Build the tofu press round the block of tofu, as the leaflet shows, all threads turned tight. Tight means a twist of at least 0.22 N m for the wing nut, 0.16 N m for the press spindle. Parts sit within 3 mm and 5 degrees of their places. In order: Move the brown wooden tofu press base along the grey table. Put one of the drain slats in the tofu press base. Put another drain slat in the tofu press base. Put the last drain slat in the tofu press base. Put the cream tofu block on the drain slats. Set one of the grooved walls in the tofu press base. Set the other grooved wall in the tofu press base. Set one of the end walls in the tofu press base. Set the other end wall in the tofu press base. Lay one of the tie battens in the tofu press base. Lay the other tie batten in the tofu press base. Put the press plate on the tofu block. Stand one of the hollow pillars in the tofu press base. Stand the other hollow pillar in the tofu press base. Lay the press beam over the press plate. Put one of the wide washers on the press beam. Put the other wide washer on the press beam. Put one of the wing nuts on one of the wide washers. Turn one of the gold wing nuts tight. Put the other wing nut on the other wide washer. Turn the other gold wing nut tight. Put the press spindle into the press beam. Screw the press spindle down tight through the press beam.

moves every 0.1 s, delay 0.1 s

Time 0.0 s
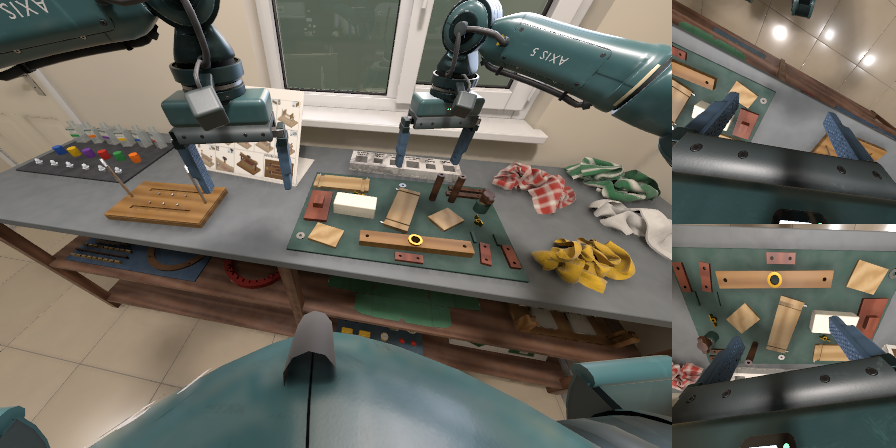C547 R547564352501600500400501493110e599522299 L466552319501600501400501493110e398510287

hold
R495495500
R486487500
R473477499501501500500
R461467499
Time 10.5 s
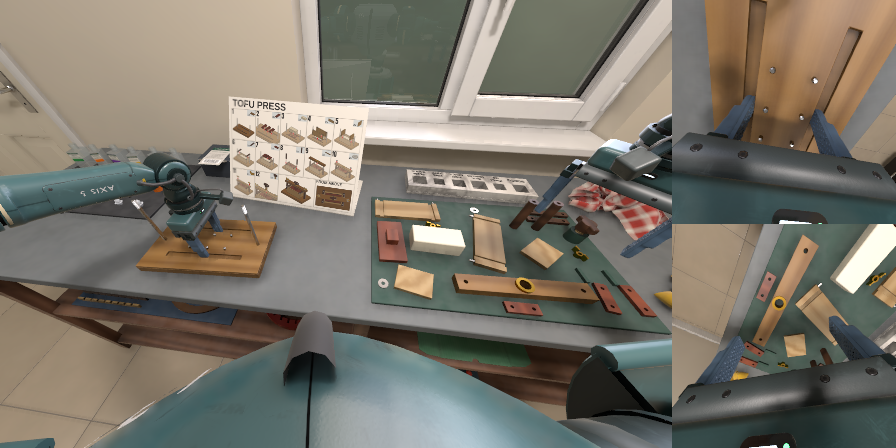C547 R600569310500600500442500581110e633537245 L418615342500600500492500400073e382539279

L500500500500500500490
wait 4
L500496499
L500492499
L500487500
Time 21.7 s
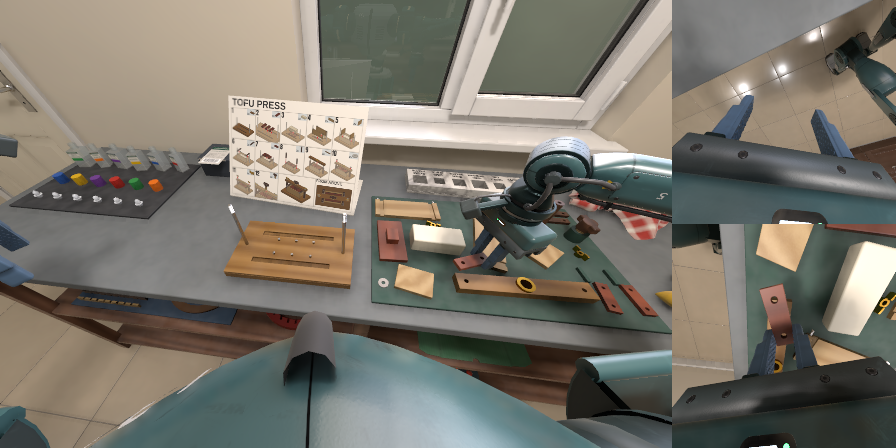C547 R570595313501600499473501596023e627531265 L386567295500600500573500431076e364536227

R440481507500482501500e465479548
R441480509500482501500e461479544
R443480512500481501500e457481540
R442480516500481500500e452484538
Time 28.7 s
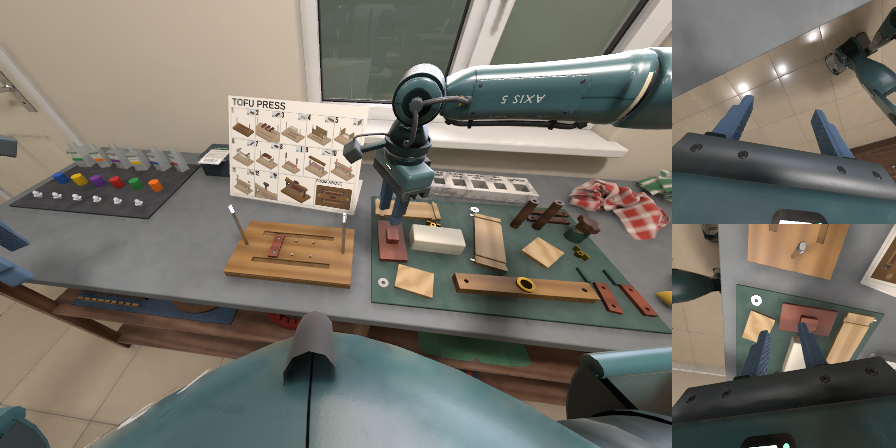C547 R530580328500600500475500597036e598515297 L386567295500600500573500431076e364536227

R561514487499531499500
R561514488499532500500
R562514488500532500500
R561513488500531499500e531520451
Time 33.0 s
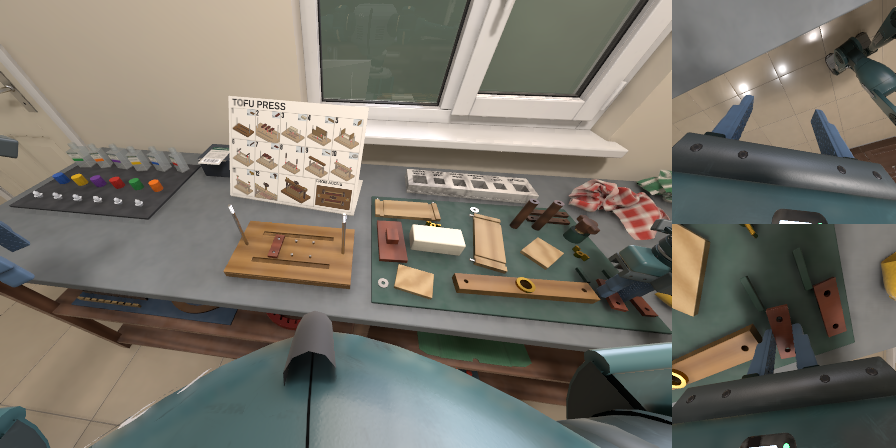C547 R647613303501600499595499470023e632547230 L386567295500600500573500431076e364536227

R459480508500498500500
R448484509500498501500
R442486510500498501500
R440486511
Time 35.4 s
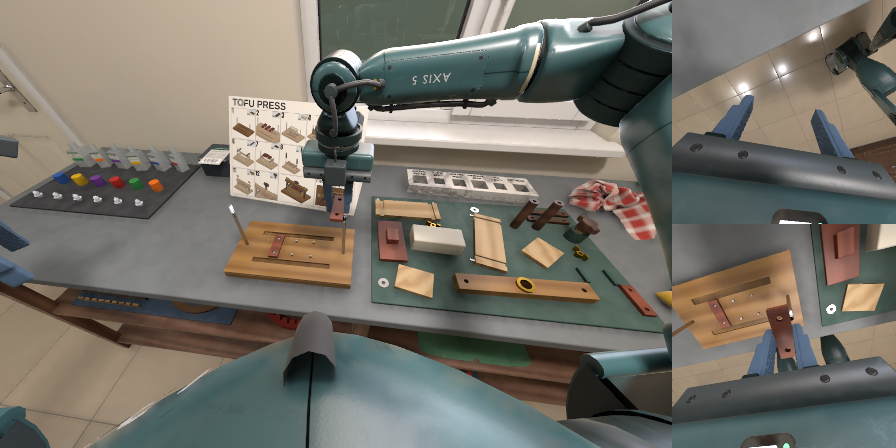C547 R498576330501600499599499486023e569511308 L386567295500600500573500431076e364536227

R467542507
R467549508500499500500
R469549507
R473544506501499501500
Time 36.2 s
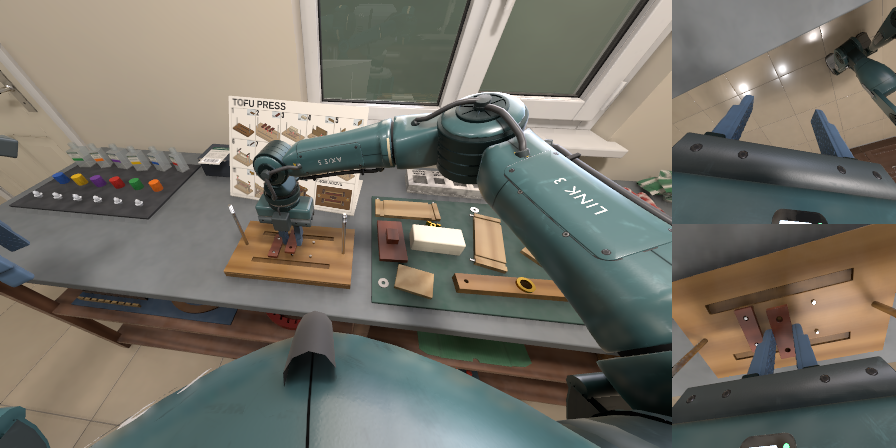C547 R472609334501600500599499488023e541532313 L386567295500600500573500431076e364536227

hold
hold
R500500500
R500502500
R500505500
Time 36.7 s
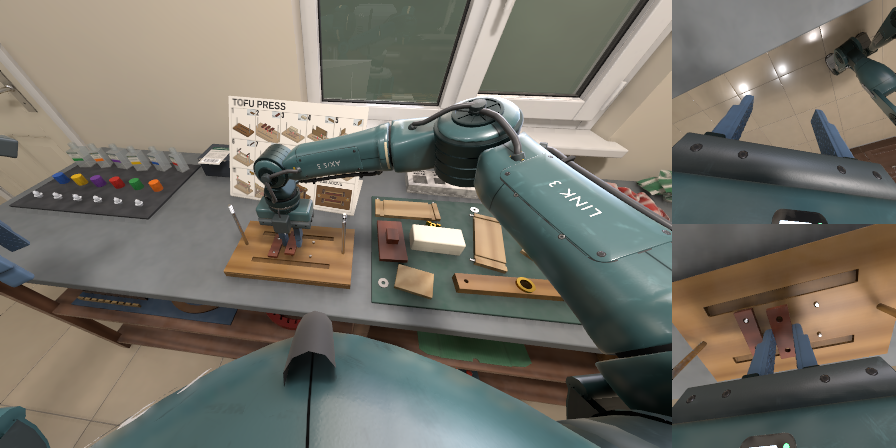C547 R472610335500600500599500488023e541532313 L386567295500600500573500431076e364536227

R500506500
R500505500
R501505500
R501505500
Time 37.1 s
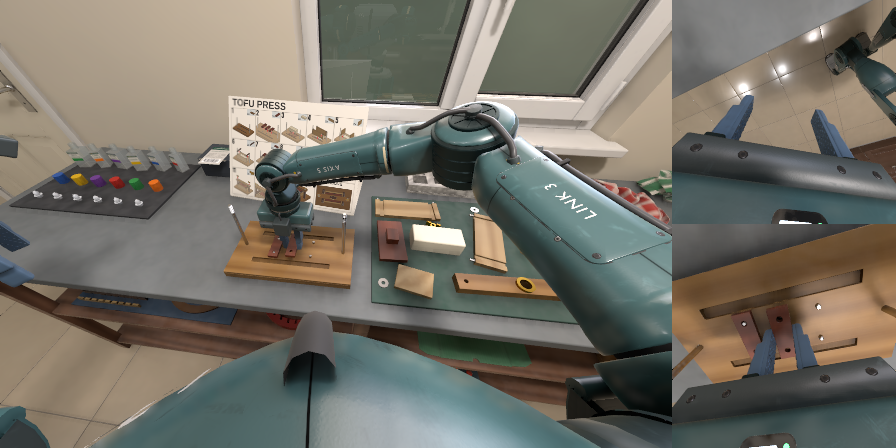C547 R473612335500600500599500488023e541533313 L386567295500600500573500431076e364536227

R500504500
R500504500
R500504500
R500503500
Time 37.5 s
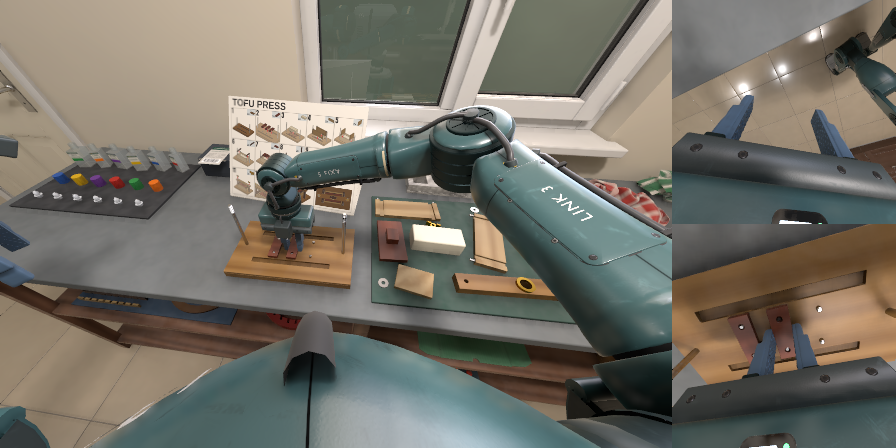C547 R473614335501600500599499488023e541534313 L386567295500600500573500431076e364536227

hold
hold
R500501500500500500513
R500500500
hold
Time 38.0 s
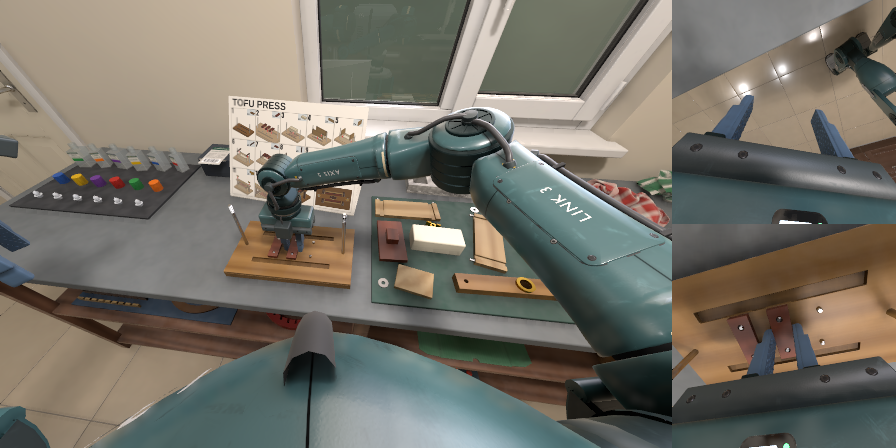C547 R473614335501600500599499488028e541535313 L386567295500600500573500431076e364536227

hold
hold
hold
R500488500
R503475499
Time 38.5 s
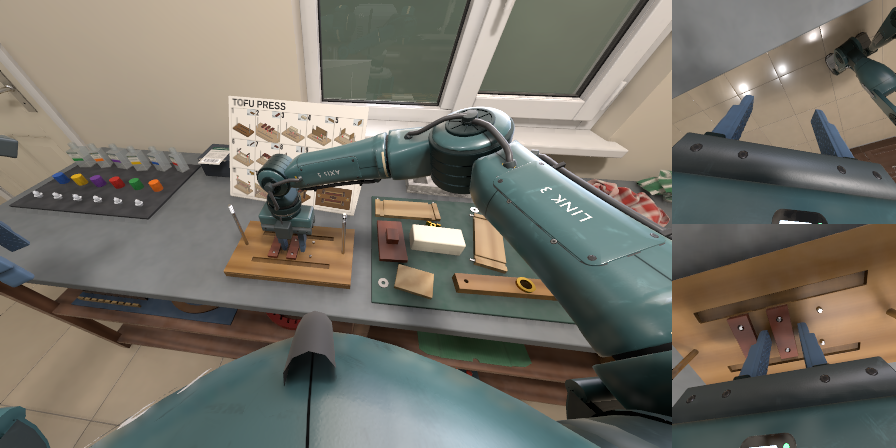C547 R473613334501600500599499488036e541535313 L386567295500600500573500431076e364536227

R514463497e518472500
R525455496
R532449495
R535448493
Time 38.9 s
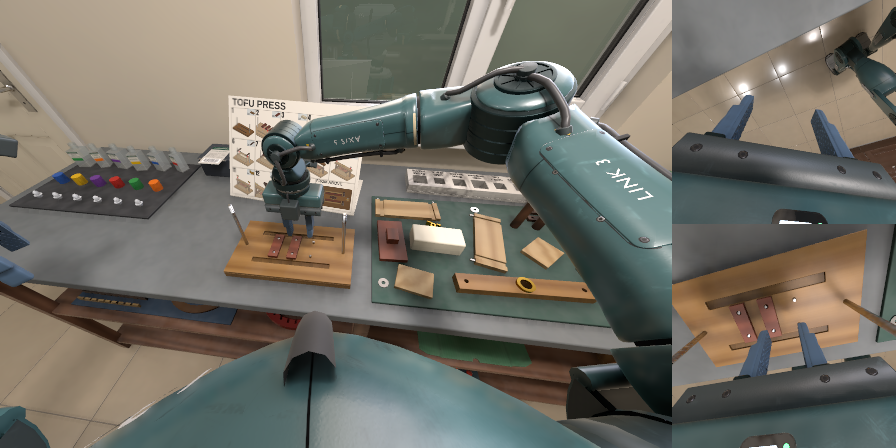C547 R480596333500600500599500488036e548524312 L386567295500600500573500431076e364536227

R536453493
R535461494500499500500
R541476493
R549490492
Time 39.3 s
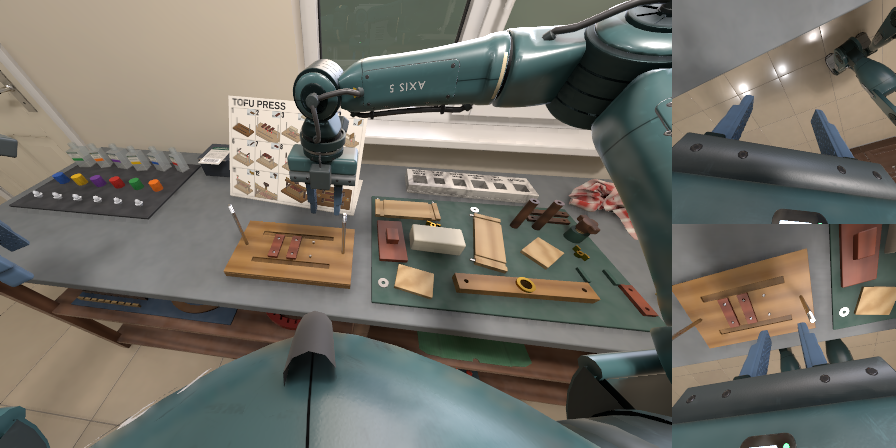C547 R496577330500600501599500489036e566512309 L386567295500600500573500431076e364536227

R557501491
R562507490
R563510489e555507474
R563512489e553509469
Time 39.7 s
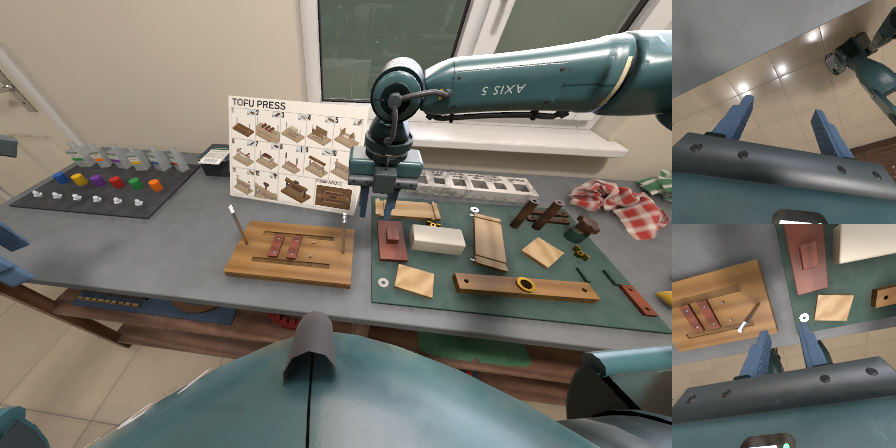C547 R522578326500600501599500489036e589512301 L386567295500600500573500431076e364536227

R564513490
R563512490
R563512489
R563513489
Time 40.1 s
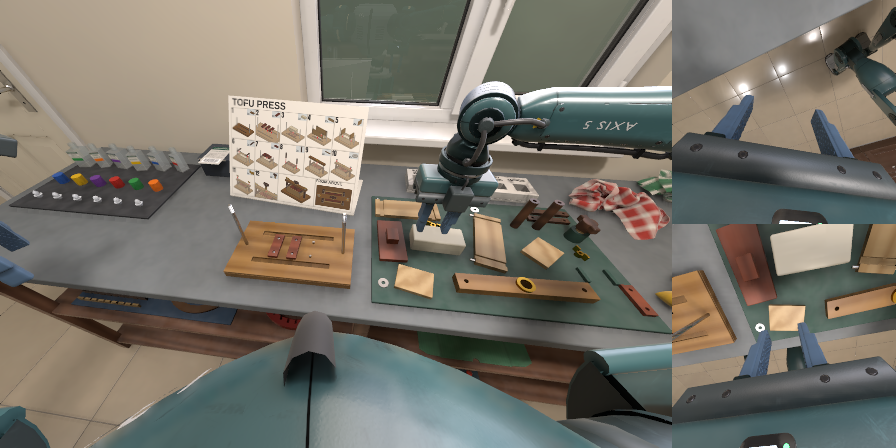C547 R550583321500600500599500489036e613518285 L386567295500600500573500431076e364536227

R563513490
R564513490
R563513489
R564513489
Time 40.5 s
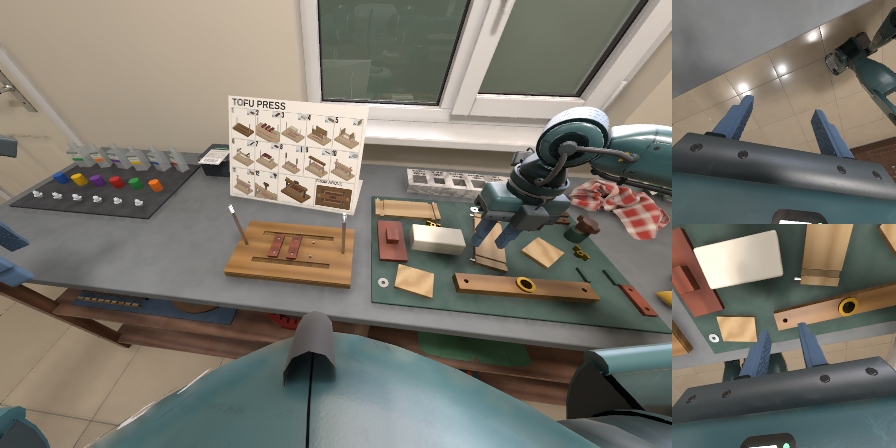C547 R578588316500600500599501489036e628530263 L386567295500600500573500431076e364536227

R564512490
R564512490
R563512490e501519465
R563512490
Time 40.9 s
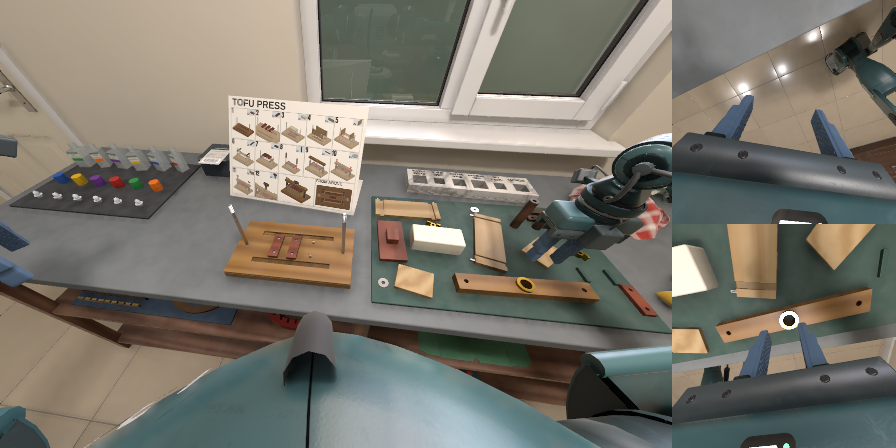C547 R609595311500600500599500489036e633542239 L386567295500600500573500431076e364536227

R564513489
R563513489
R563511490e499505490
R563511490e499505494
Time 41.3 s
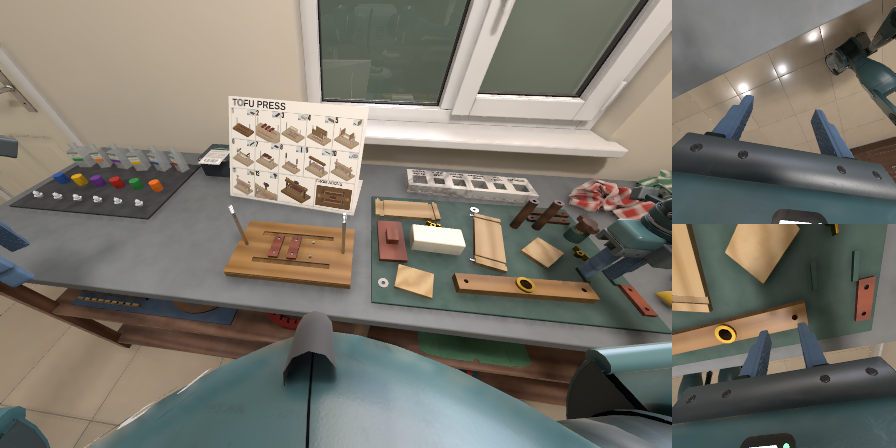C547 R634600306499600500599501489036e632545231 L386567295500600500573500431076e364536227

R559511491
R553510493
R541507495
R526504498
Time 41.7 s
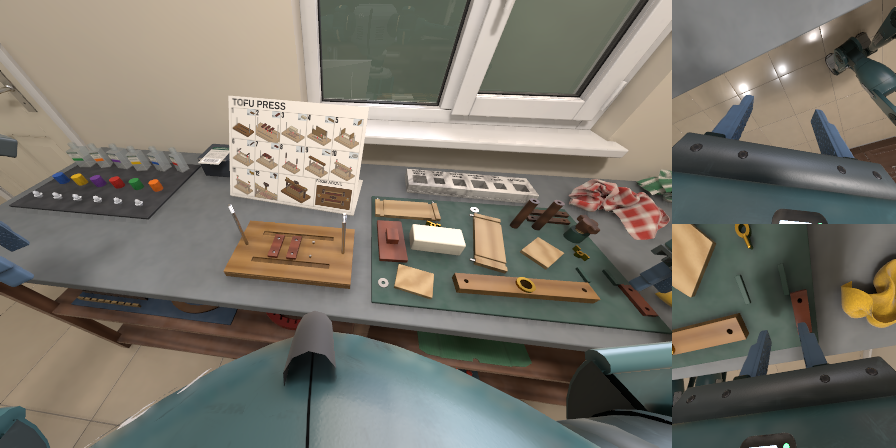C547 R659604301499600499599501489036e632546231 L386567295500600500573500431076e363536227

R513502500
R504500501
hold
hold
R500509501
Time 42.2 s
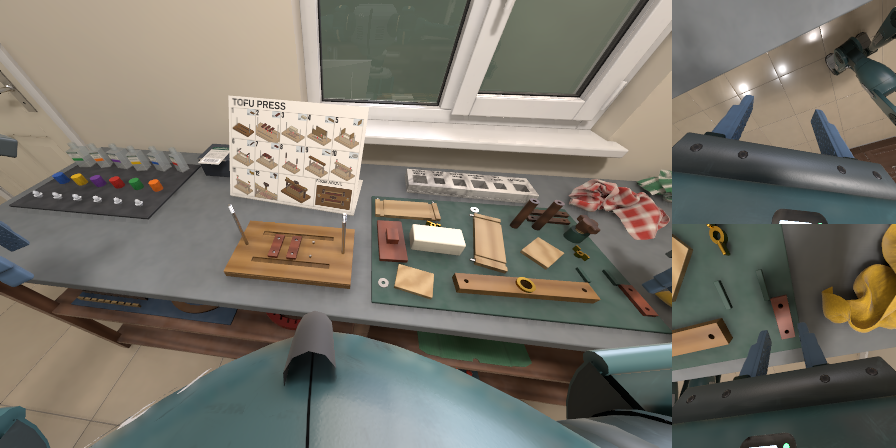C547 R664605301500600500599500489036e633545233 L386567295500600500573500431076e364536227

R500518501
R500522501
R500521501
R500518500
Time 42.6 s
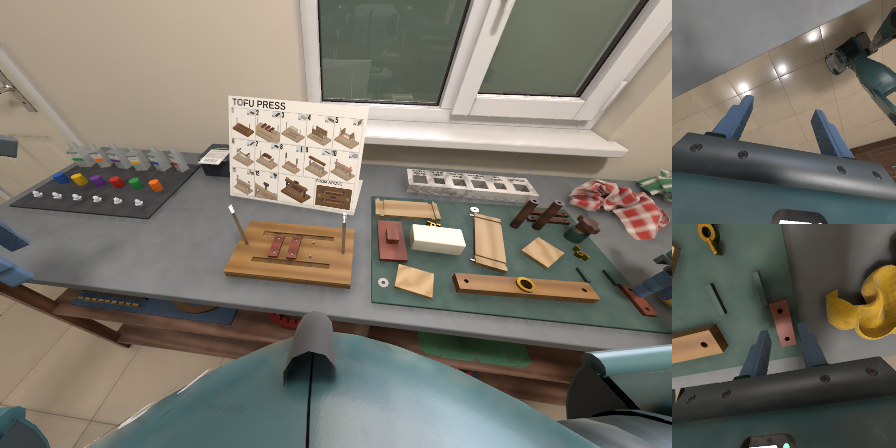C547 R664612301500600500599500489036e633544234 L386567295500600500573500431076e364536227

R500513500
R500507500
hold
hold
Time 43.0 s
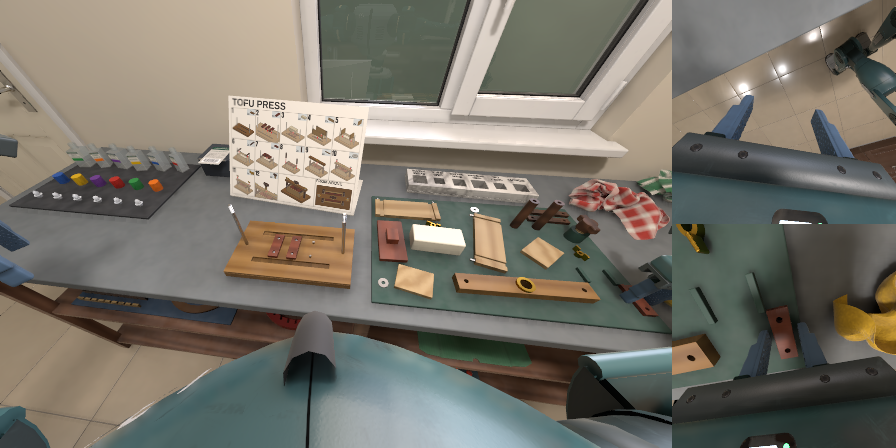C547 R664618301500600500599500489036e633543235 L386567295500600500573500431076e364536227

R500500500500500499464
hold
hold
hold
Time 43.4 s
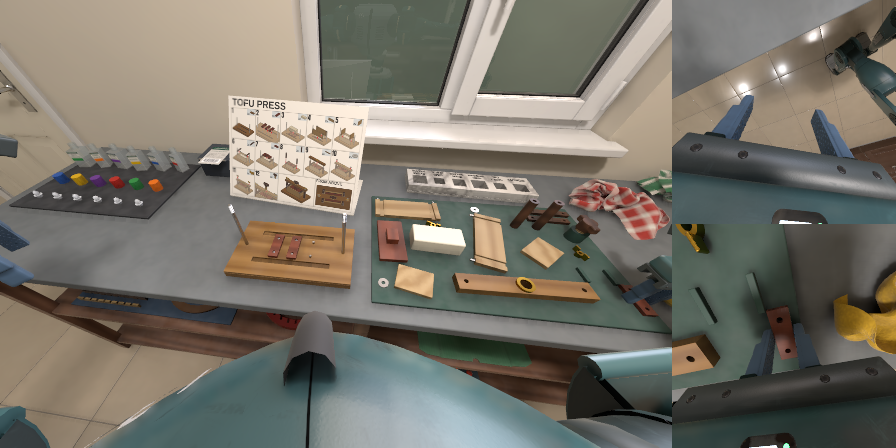C547 R664618301501600500599499489023e633543235 L386567295500600500573500431076e364536227

hold
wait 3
R499490500
R496481501500498501500
R485480503501492501500
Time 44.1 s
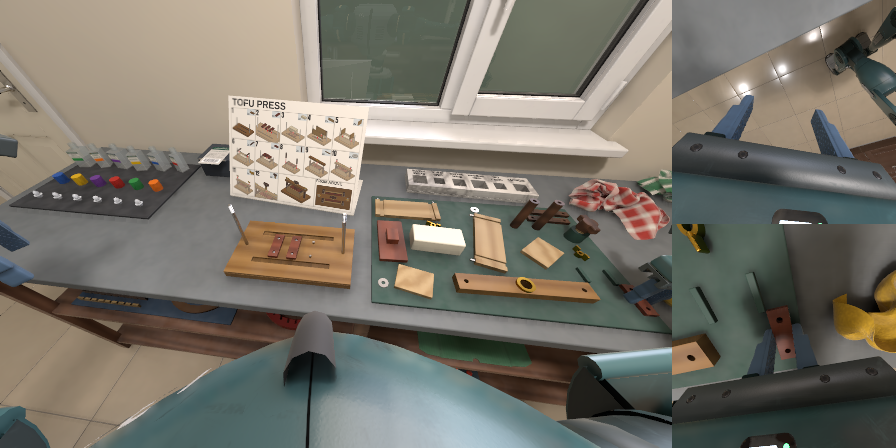C547 R664616301501600500599499489023e633544234 L386567295500600500573500431076e363536227

R473484505500487500500e499505491
R460486507500480499500e499506492
R450487509500474500500e499504494
R443486510500471500500
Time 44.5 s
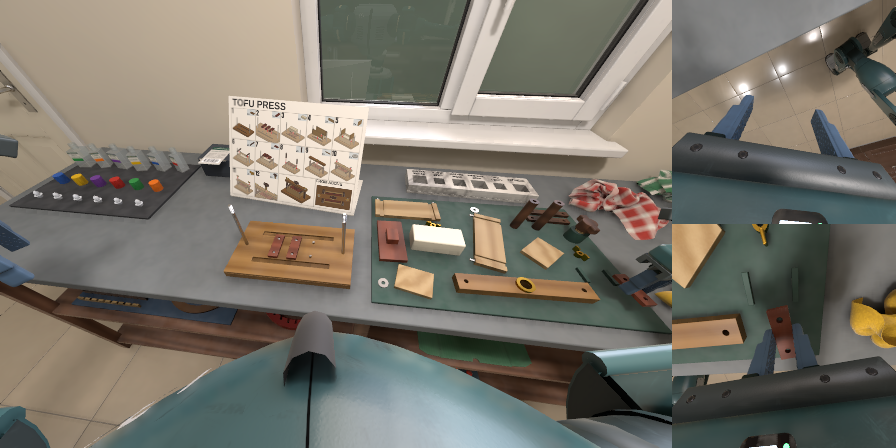C547 R649608304501600501599499514023e632546230 L386567295500600500573500431076e364536227

R440486510499470500500
R439486510499470501500
R439486511500470501500
R439486511500470501500
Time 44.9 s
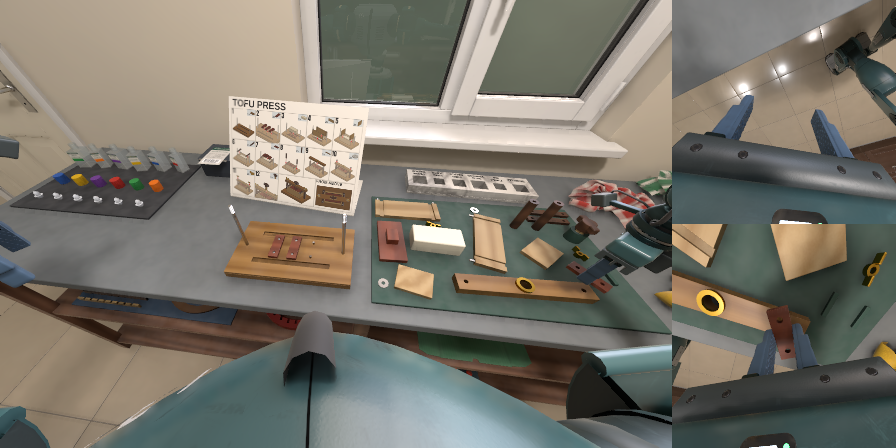C547 R623602309501600501582499557023e633543235 L386567295500600500573500431076e364536227

R439487511499470501500
R439486511499469500500
R440486510500470500500
R439486511500470501500
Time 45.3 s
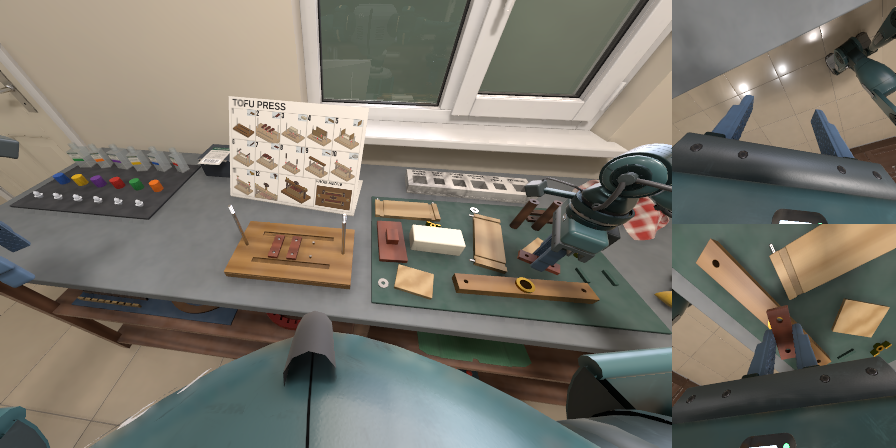C547 R599596313501600500553499585023e633539245 L386567295500600500573500431076e364536227

R440486511500470501500e487479545
R439486511500470500500e481474549
R440485511500471500500e476475549
R440486510500470501500e470477548
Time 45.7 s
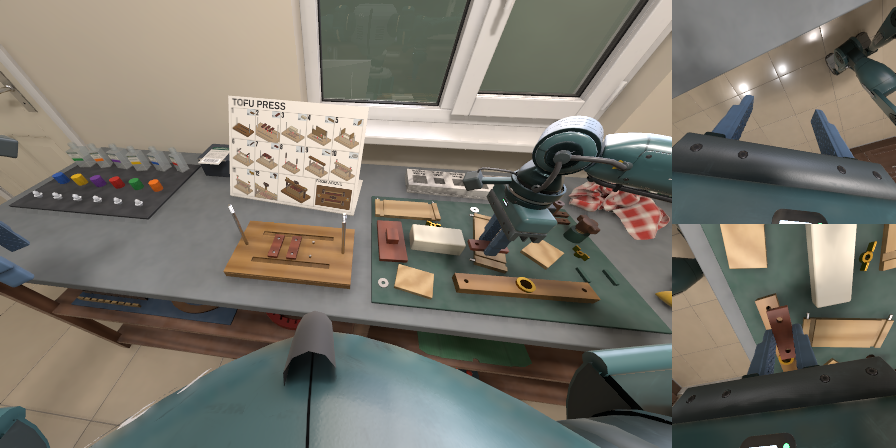C547 R572590318501600500509499600023e627529266 L386567295500600500573500431076e364536227

R439486511500470501500
R440485511500470500500
R439486511500470500500
R440487510500471501500
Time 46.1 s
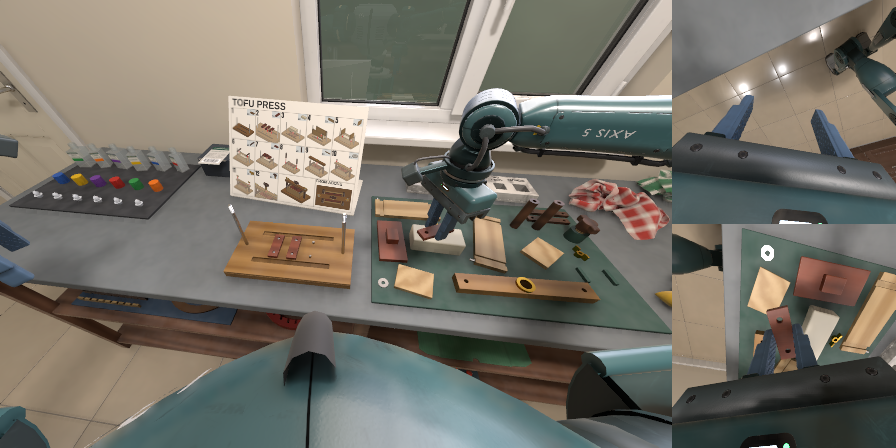C547 R545583322501600500463500593023e611519287 L386567295500600500573500431076e364536227

R441486510500470501500e452488531
R440486511500470501500e448489528
R439487511500470500500e447492524
R444493509500472500500
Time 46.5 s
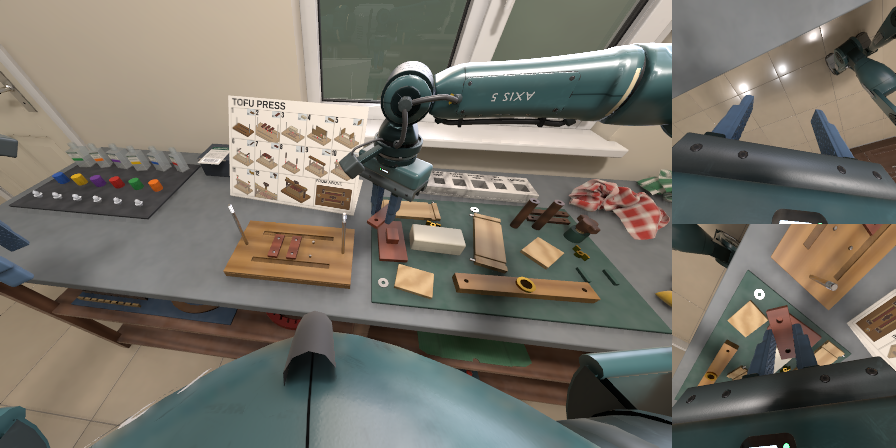C547 R515577328501600500421501562023e583514305 L386567295500600500573500431076e364536227

R451500509501475501500
R461511508501480501500
R471524506501486500500
R476539505500488500500
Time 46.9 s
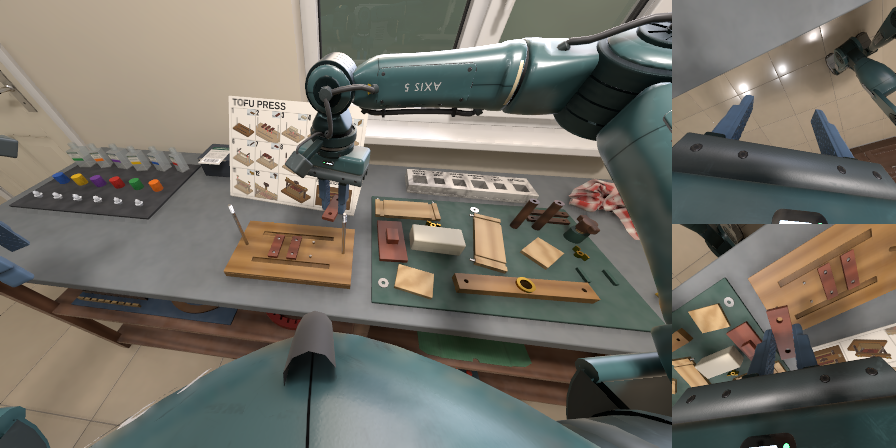C547 R495579331501600500405501531023e566518311 L386567295500600500573500431076e364536227

R476551505500488500500
R481553505500490500500
R486548504501493500500
R492537502501496500500
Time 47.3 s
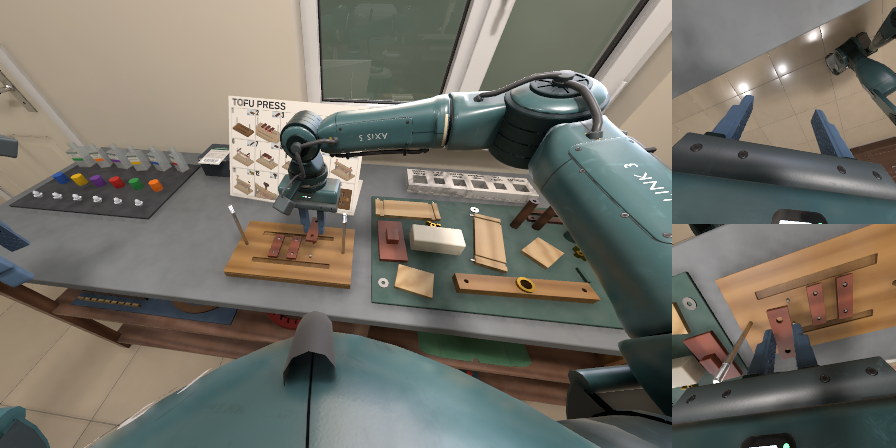C547 R486597333501600500401501516023e557528313 L386567295500600500573500431076e364536227

R497525501
R499512500500499501500e498502500
Re500498500
hold
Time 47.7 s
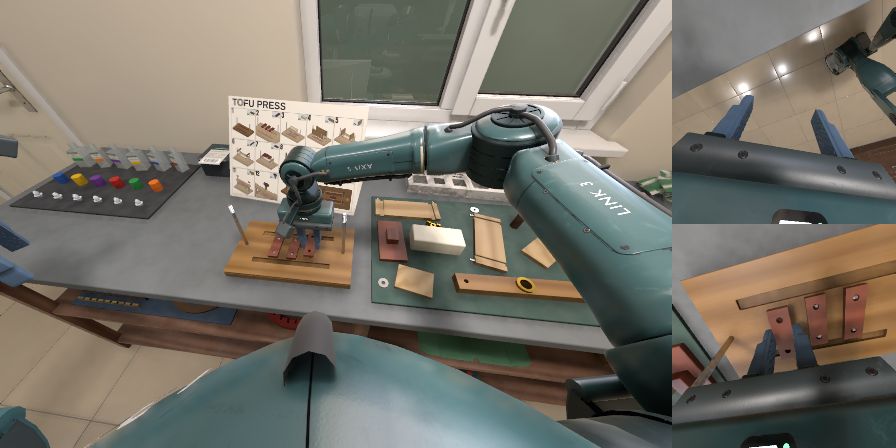C547 R484610333501600500401501512023e554534314 L386567295500600500573500431076e364536227

hold
hold
R500502501
R501505501
R501506500
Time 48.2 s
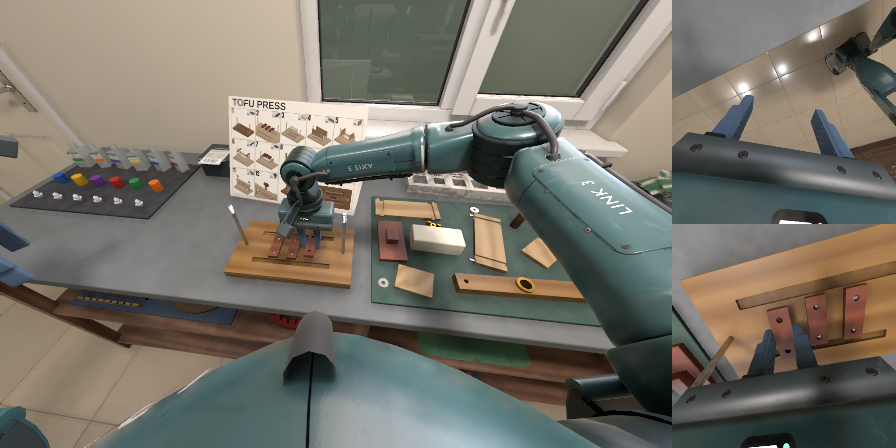C547 R484610333500600500401500511023e554534314 L386567295500600500573500431076e364536227

R501505500
R500505500499500500500
R500505500
R500505500
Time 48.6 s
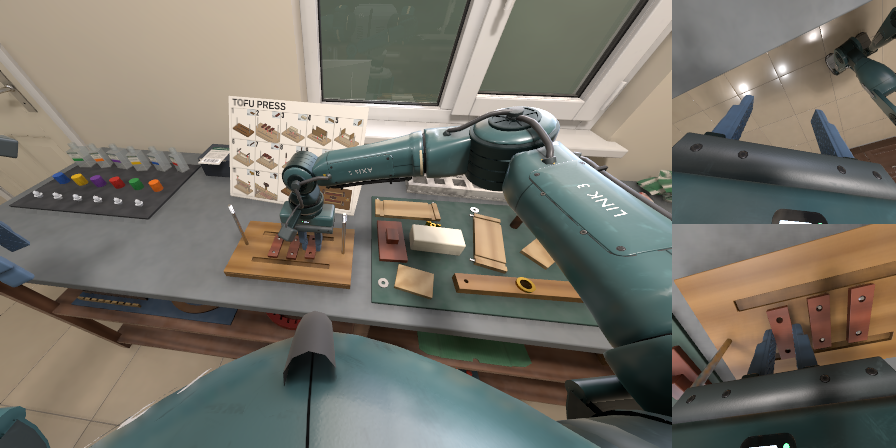C547 R484612333500600500401500511023e554535314 L386567295500600500573500431076e364536227

R500505501
R500504501
R500503501
hold
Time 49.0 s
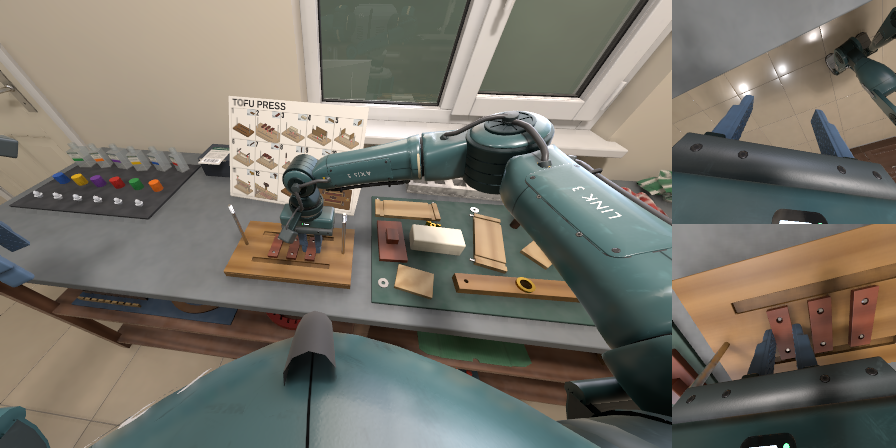C547 R484614333500600499401500511023e553536314 L386567295500600500573500431076e364536227

hold
R501501501500500500513
R501500501
hold
hold
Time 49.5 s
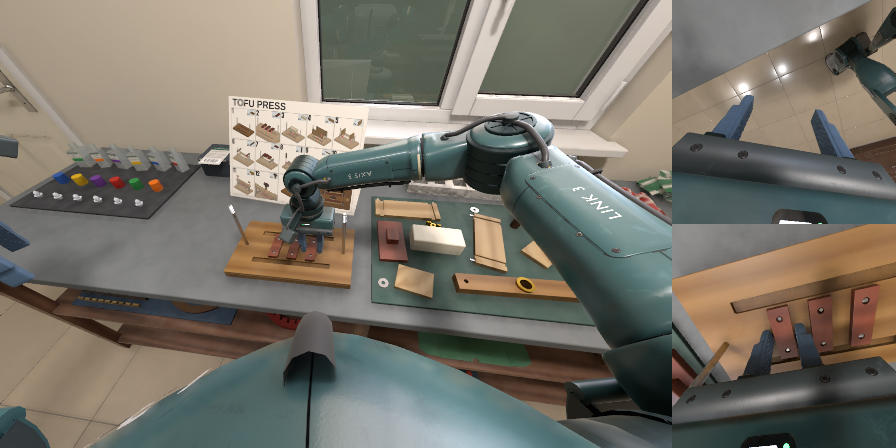C547 R484614333500600499401500511036e554536314 L386567295500600500573500431076e364536227

hold
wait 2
R500489499
R500477499500501500500
R503463500500502500500
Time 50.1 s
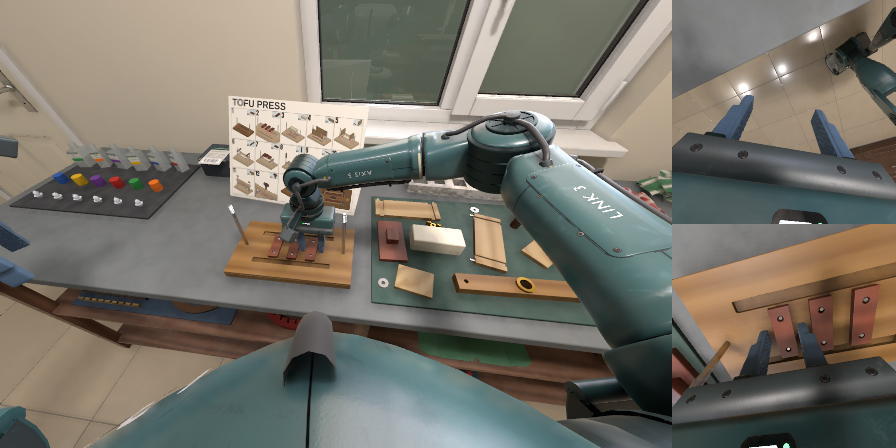C547 R484612333500600499401500511036e554535314 L386567295500600500573500431076e364536227

R506451501500504500500
R509445501500505500500
R511444500500506500500
R513453500500507500500
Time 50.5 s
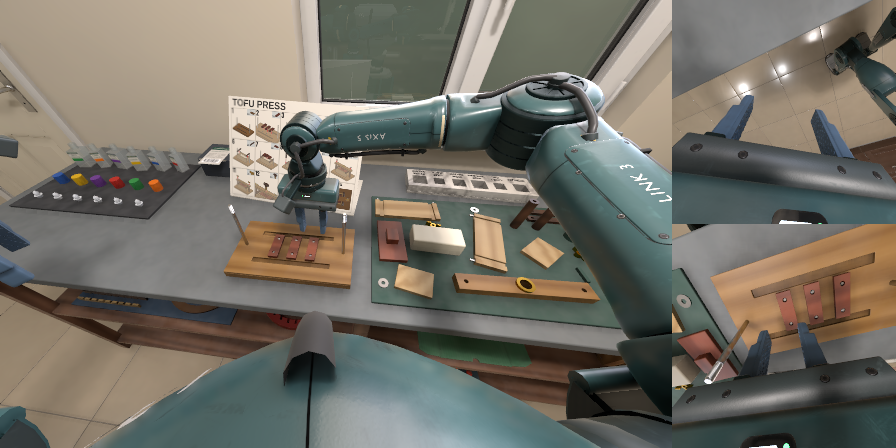C547 R487589334500600500402500518036e560522312 L386567295500600500573500431076e364536227

R516467501500510499534
R526482503500515499500e521487494
R536495504500521500500e532492493
R547507504499527500500e541499491
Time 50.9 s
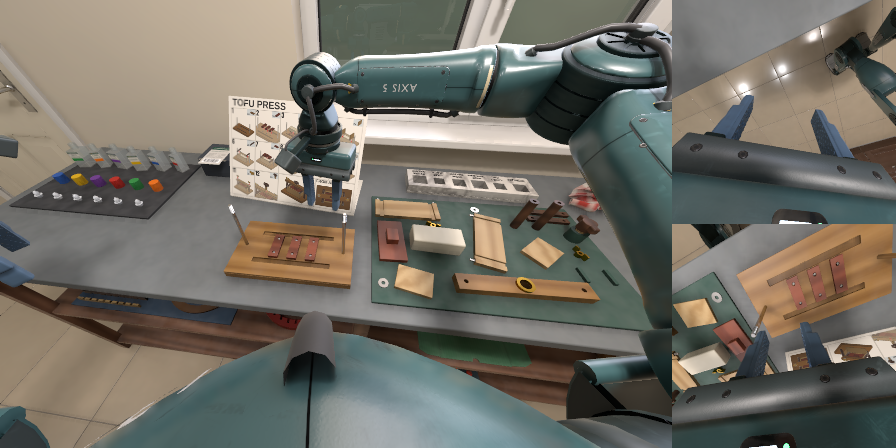C547 R495576334501600501406501533047e566516310 L386567295500600500573500431076e364536227

R553517505500531500500e544504489
R556523506500533500500e546508486
R556525506500533500500e544511484
R557526505500533500500e543513481
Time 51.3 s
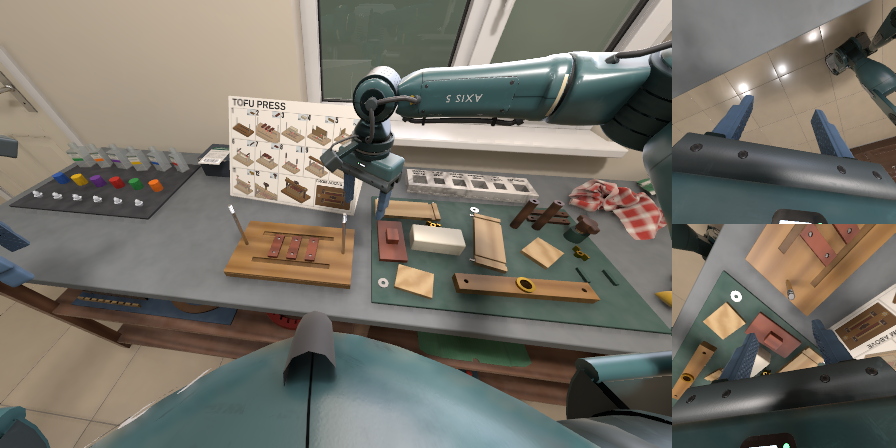C547 R517582336500600500430500571070e585517305 L386567295500600500573500431076e364536227

R556525505500533500500e539511479
R556524506500533500500e535511478
R555524506500532500500e531511478
R550523505500529500500
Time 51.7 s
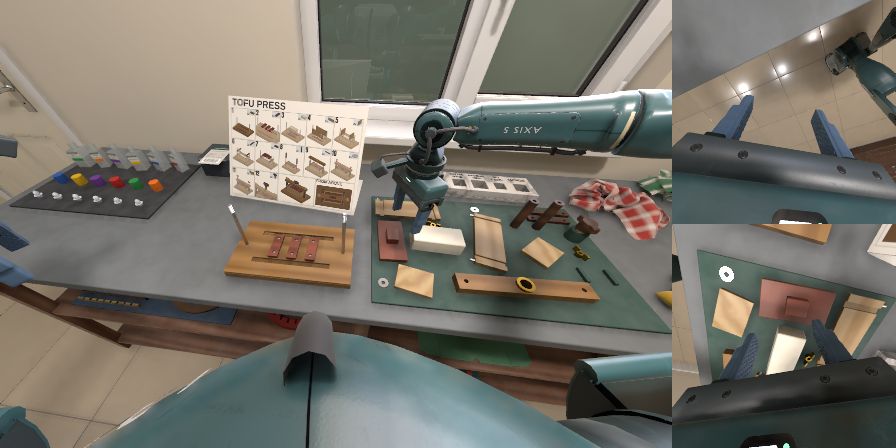C547 R546595339500600500481500598070e607524293 L386567295500600500573500431076e364536227

R541519504500524500500
R529514502500517499500
R519510502500511499500
R509505501500505500500
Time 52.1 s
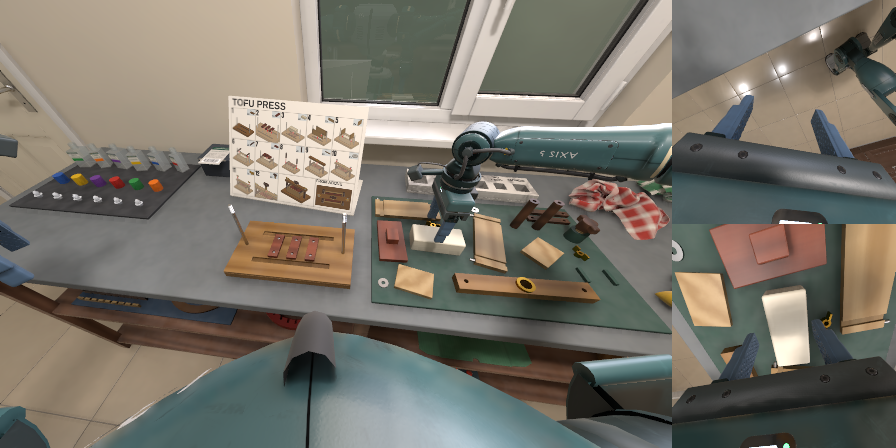C547 R562603340500600500513500599070e613528288 L386567295500600500573500431076e363536227

hold
hold
hold
hold
R502509501
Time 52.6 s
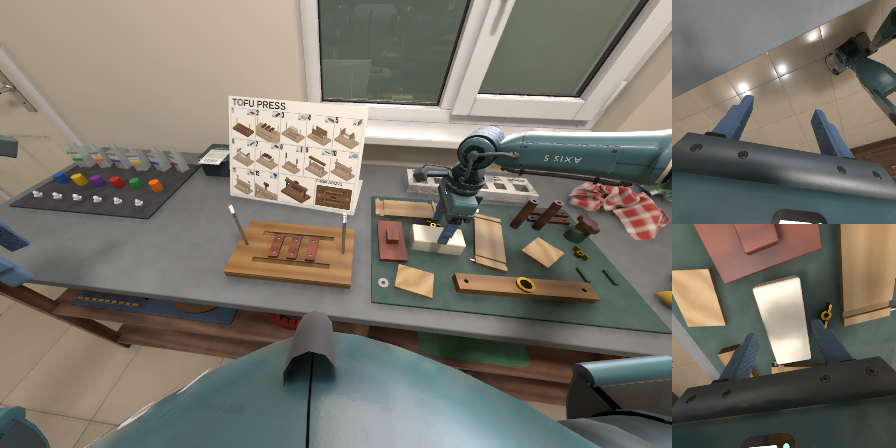C547 R563603340500600500516500599070e613528287 L386567295500600500573500431076e364536227

R504518502500501500500
R504523501
R502523501
R501519500
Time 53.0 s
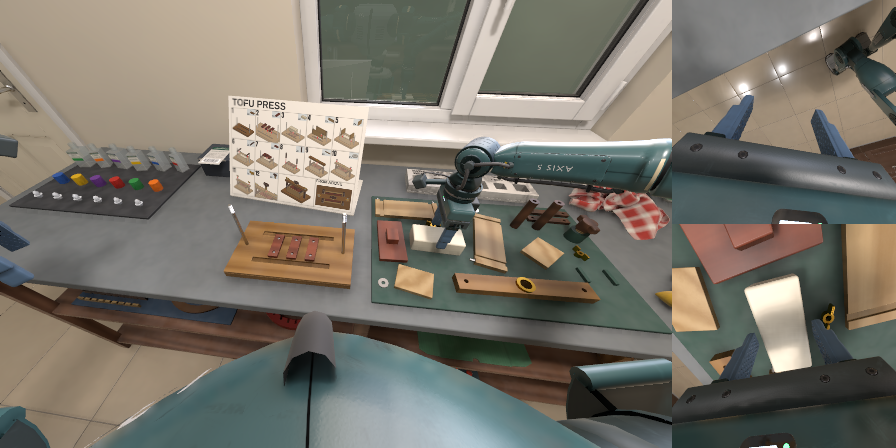C547 R565610341500600500517500599070e613531288 L386567295500600500573500431076e364536227

R501514500
R500507500
hold
hold
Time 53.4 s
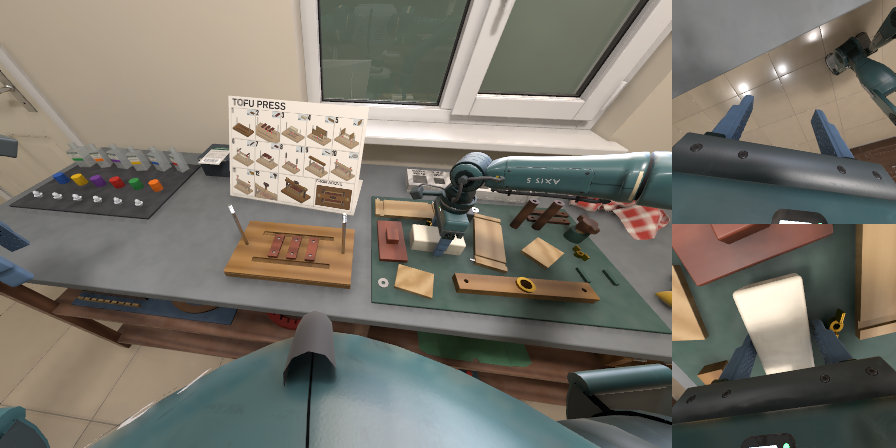C547 R565616341500600500516500599070e612533289 L386567295500600500573500431076e364536227

R500500500499500499497
hold
R500500500500500500500
R500500500500500500497
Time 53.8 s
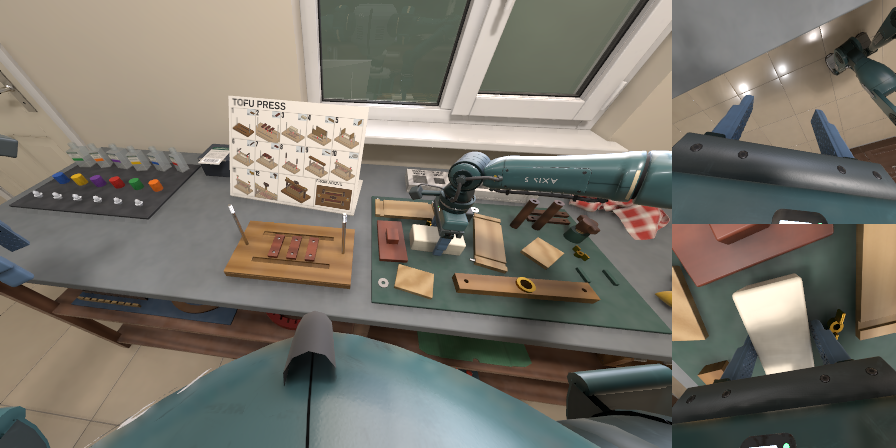C547 R565616341501600499517500599067e612533289 L386567295500600500573500431076e364536227

R500500500500500500500
R500500500500500500497
hold
R500500500500500500497
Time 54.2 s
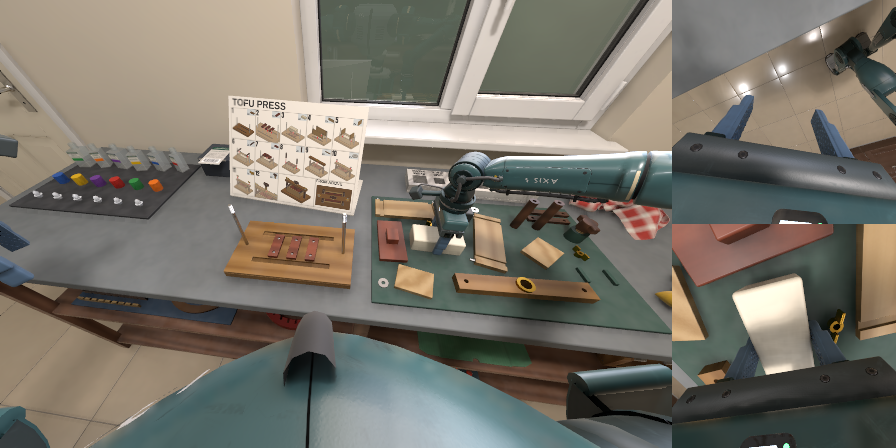C547 R565616341501600500517500599061e612533289 L386567295500600500573500431076e364536227

hold
R500500500500500500497
hold
R500500500500500500497
